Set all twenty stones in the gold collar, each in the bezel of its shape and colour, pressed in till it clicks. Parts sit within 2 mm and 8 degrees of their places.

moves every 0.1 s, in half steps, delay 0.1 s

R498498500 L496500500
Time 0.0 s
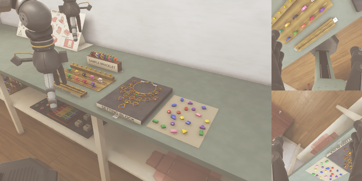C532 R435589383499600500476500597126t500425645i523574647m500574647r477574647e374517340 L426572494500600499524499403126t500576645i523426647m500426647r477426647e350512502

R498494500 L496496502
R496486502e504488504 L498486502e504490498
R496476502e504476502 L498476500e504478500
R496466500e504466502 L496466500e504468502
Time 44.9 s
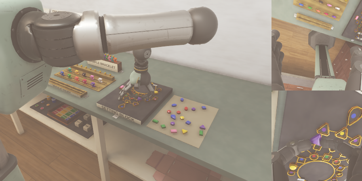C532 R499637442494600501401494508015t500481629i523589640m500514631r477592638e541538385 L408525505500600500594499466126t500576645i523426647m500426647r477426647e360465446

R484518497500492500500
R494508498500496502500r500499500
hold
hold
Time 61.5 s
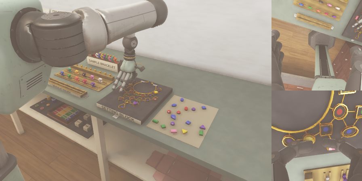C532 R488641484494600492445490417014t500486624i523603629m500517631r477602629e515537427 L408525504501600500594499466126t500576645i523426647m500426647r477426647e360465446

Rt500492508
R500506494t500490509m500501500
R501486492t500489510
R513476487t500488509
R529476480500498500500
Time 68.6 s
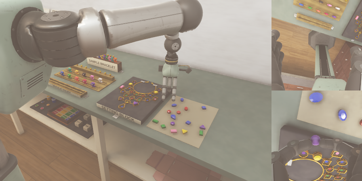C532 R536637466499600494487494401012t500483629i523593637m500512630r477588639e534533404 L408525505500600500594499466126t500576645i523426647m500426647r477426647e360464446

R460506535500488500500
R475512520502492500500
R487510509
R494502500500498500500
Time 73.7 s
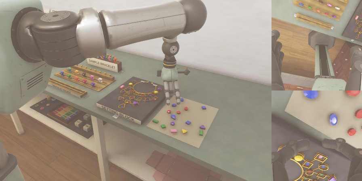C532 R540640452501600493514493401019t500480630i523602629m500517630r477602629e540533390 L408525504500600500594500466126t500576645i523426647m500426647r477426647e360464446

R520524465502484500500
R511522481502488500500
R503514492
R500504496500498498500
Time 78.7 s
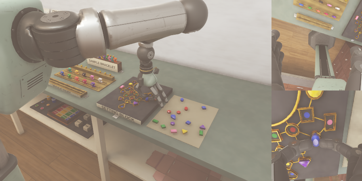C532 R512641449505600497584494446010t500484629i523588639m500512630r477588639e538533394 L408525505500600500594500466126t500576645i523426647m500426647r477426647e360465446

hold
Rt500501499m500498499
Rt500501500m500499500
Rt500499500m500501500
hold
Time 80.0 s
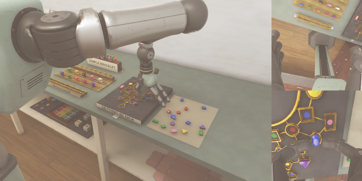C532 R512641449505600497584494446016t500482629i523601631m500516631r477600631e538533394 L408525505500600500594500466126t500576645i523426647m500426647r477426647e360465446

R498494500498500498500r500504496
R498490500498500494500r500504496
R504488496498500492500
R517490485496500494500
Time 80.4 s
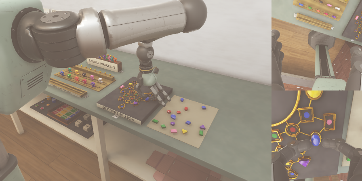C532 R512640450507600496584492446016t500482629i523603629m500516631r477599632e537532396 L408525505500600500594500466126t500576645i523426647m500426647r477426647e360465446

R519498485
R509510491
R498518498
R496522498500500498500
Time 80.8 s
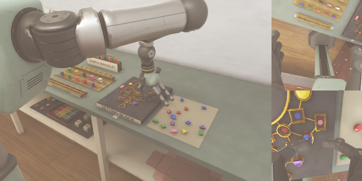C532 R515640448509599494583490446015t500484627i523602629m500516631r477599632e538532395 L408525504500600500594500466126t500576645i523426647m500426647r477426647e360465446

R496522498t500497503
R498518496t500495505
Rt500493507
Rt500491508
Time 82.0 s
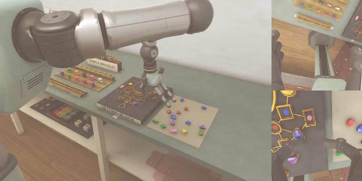C532 R520637441508599494577490437029t500471635i523602629m500518631r477599632e542532383 L408525505500600500594499466126t500576645i523426647m500426647r477426647e360465446

R546508427502532502500t500509495
R544510427502532502500
R543514425502532502500t500503498
R540516431502532502500
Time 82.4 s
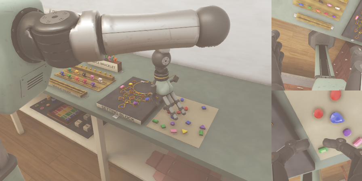C532 R530640425505600494560493420021t500479630i523602629m500518631r477599632e544536363 L408525505500600500594500466126t500576645i523426647m500426647r477426647e360465446

R534516440500530502500
R525516456500524500500
R514518475500518500500
R505512490500510500500
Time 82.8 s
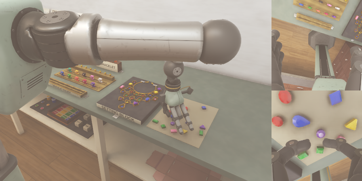C532 R537644413502600494543494410020t500480629i523602629m500518631r477599632e544539352 L408525504500600500594499466126t500576645i523426647m500426647r477426647e360465446

R500504496500504500500
hold
hold
R498502498
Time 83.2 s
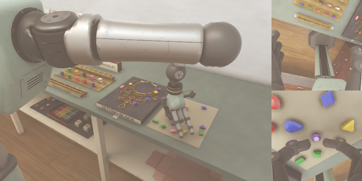C532 R537645413502600494540494408020t500480629i523602629m500518631r477599632e544539352 L408525505500600500594499466126t500576645i523426647m500426647r477426647e360465446

R500506498
R500508500
R498508500
R498506498
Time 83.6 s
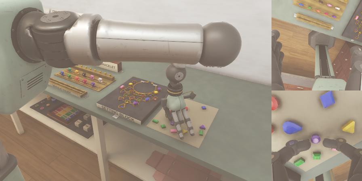C532 R538647413502600494540494408020t500480629i523602629m500518631r477599632e544540353 L408525505500600500594500466126t500576645i523426647m500426647r477426647e360465446

R498502498
hold
hold
Rt500502500m500496500r500504497
Rt500504500m500495500
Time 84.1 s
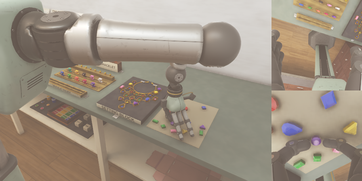C532 R538648413502600494540494408020t500480629i523602629m500518631r477599632e544540353 L408525505500600500594500466126t500576645i523426647m500426647r477426647e360465446

R498500498m500495500
Rt500504500m500496500
Rt500499500m500499500
Rt500501499i500499501m500496498r500498502
R498494500i500496503r500495504
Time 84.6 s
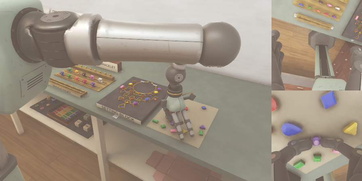C532 R538648413502600494540494408013t500483629i523602629m500514631r477603629e544540353 L408525505500600500594499466126t500576645i523426647m500426647r477426647e360465446

R496486500t500502499i500495505m500495498r500494505
R491478511i500495504r500495504
R482470529i500494505r500494504
R471466552t500503499i500494504r500494504
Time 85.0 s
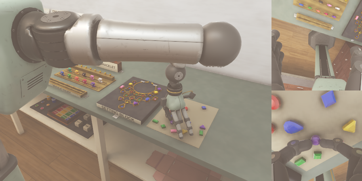C532 R537645414502600494540494408012t500483629i523597634m500512631r477597634e544539355 L408525505500600500594500466126t500576645i523426647m500426647r477426647e360465446

R460470573500498500500r500494504
R455476583i500498501r500495503
R453480585500498500500i500497502
R453482587
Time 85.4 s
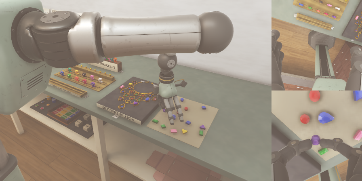C532 R528639431502600494541494409012t500483629i523592637m500513631r477590638e544536373 L408525505500600500594500466126t500576645i523426647m500426647r477426647e360465446

R451484587502498500500
R451486587502496500500e472486598
R451488587
R452488589
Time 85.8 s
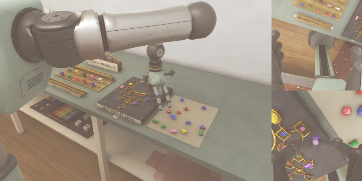C532 R520637447502600495542494410012t500483629i523589639m500513631r477589639e540534388 L408525505500600500594500466126t500576645i523426647m500426647r477426647e360465446

R451490587500498500500
R453490585
R453492585502498500500
R451496587502498500500e435486586
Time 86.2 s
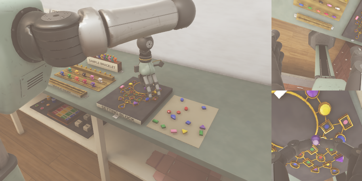C532 R508635470502600494544494410012t500483629i523589639m500513631r477589639e529533412 L408525505500600500594500466126t500576645i523426647m500426647r477426647e360464446

R450498589e423488589
R455500583502498498500
R462508567502496498500
R473514548
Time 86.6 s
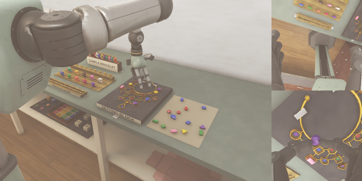C532 R498636488503600494545494411012t500483629i523589639m500513631r477589639e514532428 L408525505501600500594499466126t500576645i523426647m500426647r477426647e360464446

R484520527
R493514510
R498506502
hold
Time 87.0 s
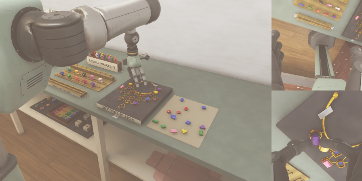C532 R495639494503600495546494411012t500483629i523589639m500513631r477589639e509535432 L408525505500600500594499466126t500576645i523426647m500426647r477426647e359464446

R500498496500500500500
hold
R498500498
R500502498
R500502498
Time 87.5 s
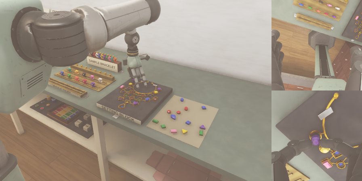C532 R495640494503600495546494411012t500483629i523589639m500513631r477589639e509535432 L408525505501600500594499466126t500576645i523426647m500426647r477426647e359464446

R500502498
R498504496
R498504496
R498504498
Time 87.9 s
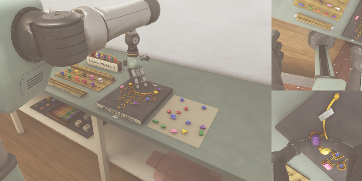C532 R495641494503600495546494411012t500483629i523589639m500513631r477589639e509536432 L408525505501600500594499466126t500576645i523426647m500426647r477426647e359464446

hold
hold
hold
Rt500501499m500498499
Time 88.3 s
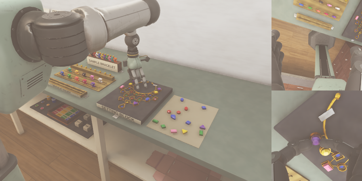C532 R495641494503600495546494411012t500483629i523589639m500513631r477589639e509536432 L408525505501600500594499466126t500576645i523426647m500426647r477426647e359464446

Rt500499500m500499500
Rm500501500
Rt500499500
Rt500498500m500502500
Rt500498500i500505496m500504500r500506496
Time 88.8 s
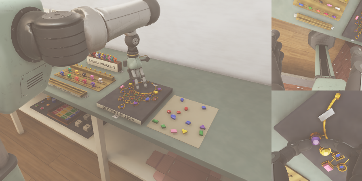C532 R495641494503600495546494411013t500482629i523589639m500513631r477589639e509536432 L408525505501600500594499466126t500576645i523426647m500426647r477426647e359464446

Rt500499500i500509493r500509494
Ri500511492r500511492
hold
Ri500505496r500506496
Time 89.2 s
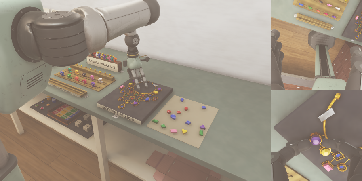C532 R495641494503600495546494411018t500481629i523600631m500517631r477599632e509536432 L408525505501600500594499466126t500576645i523426647m500426647r477426647e359464446

Ri500502498
hold
R500494498498500498500i500502499r500501499
R498490498494500498500
R501488490494500496500
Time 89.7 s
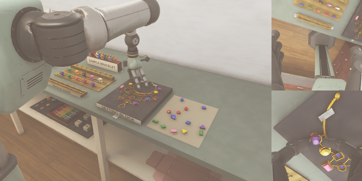C532 R495641494503600494546493411018t500481629i523603629m500517631r477602630e508536434 L408525505500600500594499466126t500576645i523426647m500426647r477426647e359464446

R508488475496500496500
R510496475496500498500i500501499
R507508488
R500518496
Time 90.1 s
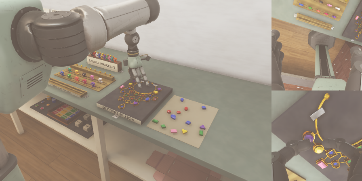C532 R497640491505599490546489412018t500481629i523601631m500517631r477602629e509535432 L408525505501600500594499466126t500576645i523426647m500426647r477426647e359464446

R496524500
R498524498
hold
R500516494t500494506
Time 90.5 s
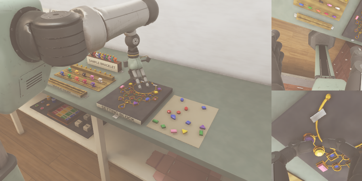C532 R497642491505599491546490412014t500486624i523601631m500517631r477602629e508536433 L408525505501600500594499466126t500576645i523426647m500426647r477426647e360464446

Rt500493507
Rt500492508
R501504492t500489509m500501500
R501484492t500488510
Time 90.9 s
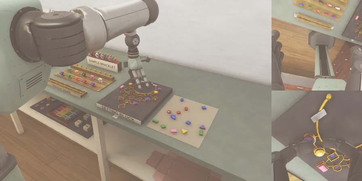C532 R497641491505599491546490412014t500486624i523601631m500517631r477602629e509536433 L408525504501600500594499466126t500576645i523426647m500426647r477426647e360464446

R509474485t500488509
R520474473500502500500t500490506
R533480454t500501498
R548488437502504500500t500505496
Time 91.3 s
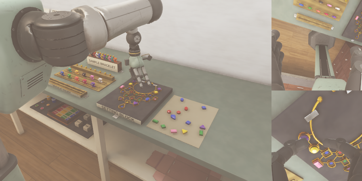C532 R500637488505599490545489411026t500475634i523601631m500518631r477602629e513533430 L408525505500600500594499466126t500576645i523426647m500426647r477426647e360464446

R558494428502506500500t500506495
R560500428
R560504428500504500500
R559504426500506502500e546494433
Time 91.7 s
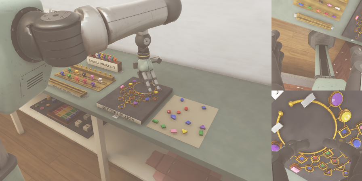C532 R513636472504600492542491410021t500479629i523601631m500518631r477602629e529531411 L408525504500600500594499466126t500576645i523426647m500426647r477426647e360464446

R559504426502506502500
R557506426502504500500
R559508426500504500500
R559508426500506500500
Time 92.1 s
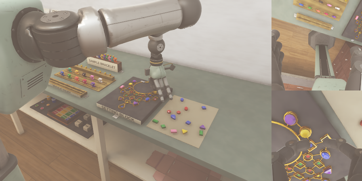C532 R525638458503600493539492408021t500480629i523601631m500518631r477602629e536531399 L408525505500600500594499466126t500576645i523426647m500426647r477426647e360464446

R559508426502506500500
R559510426502504500500
R552514433500504500500
R546516441500504500500
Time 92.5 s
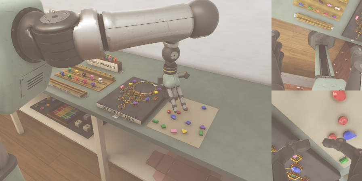C532 R540640440502600494535493407021t500480629i523601631m500518631r477603629e543534378 L408525505500600500594499466126t500576645i523426647m500426647r477426647e360465446

R533518458500504500500
R518518475500504500500
R509514487
hold
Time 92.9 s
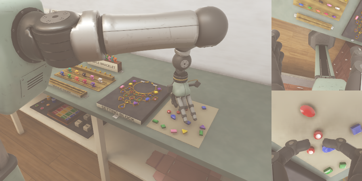C532 R547645432502600494532494406021t500480629i523601631m500518631r477603629e544536372 L408525505500600500594500466126t500576645i523426647m500426647r477426647e360465446

hold
hold
R496502498
R498506498
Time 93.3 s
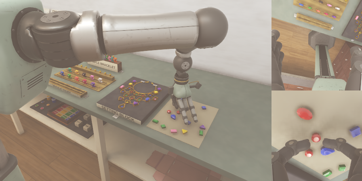C532 R547646432502600494532494406021t500480629i523601631m500518631r477603629e544536372 L408525505500600500594500466126t500576645i523426647m500426647r477426647e360465446

R498508498
R498508500
R498506500
R498502498
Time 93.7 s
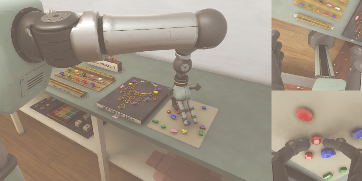C532 R547648432502600494532494406021t500480629i523601631m500518631r477603629e544537373 L408525505500600500594500466126t500576645i523426647m500426647r477426647e360465446

hold
hold
Rt500502500m500496500
R496498498t500504500m500495500
Rm500495500
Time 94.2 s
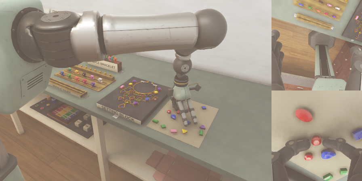C532 R547648432502600494532494406017t500481629i523601631m500515631r477603629e544537373 L408525505500600500594500466126t500576645i523426647m500426647r477426647e360465446

Rt500504500m500496500
Rt500504500m500499500
Rt500500499i500501499m500497498r500499501
Rt500501498i500498502m500495497r500495504
Rt500501498i500496503m500494497r500494505
R498496498t500502499i500496503r500494505
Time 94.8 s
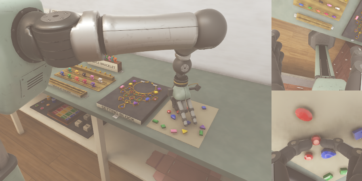C532 R547648432502600494532494406012t500483629i523600632m500513630r477600631e544537373 L408525505500600500594499466126t500576645i523426647m500426647r477426647e360465446

R496488500i500497503r500494505
R488476505502502500500i500495504m500496499r500494505
R475466516502506500500i500495504r500494504
R456464529500510500500i500497502r500497502
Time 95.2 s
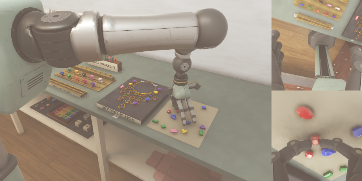C532 R546645433502600495531494405012t500482629i523595636m500512631r477594637e544536372 L408525505500600500594500466126t500576645i523426647m500426647r477426647e360465446

R435466542498512500500
R421472549500512500500r500498501
R417476553500514500500i500498501
R419480551500514500500e480488569
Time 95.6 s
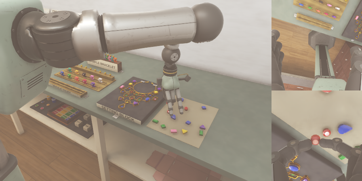C532 R531638442501600494522494403012t500482629i523593637m500512631r477590639e542534383 L408525505500600500594500466126t500576645i523426647m500426647r477426647e360465446

R417484551500514500500i500497502
R419486551500514500500
R417488553500514500500
R417490555500514502500
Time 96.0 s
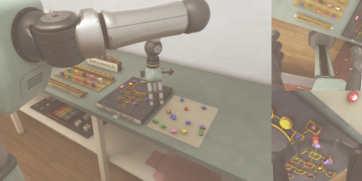C532 R514635454501600494511494401012t500482629i523590639m500512631r477589639e536532398 L408525505500600500594500466126t500576645i523426647m500426647r477426647e360464446

R417496553500514502500
R423502547502514500500
R434508540502514500500e463506556
R452514529500510500500
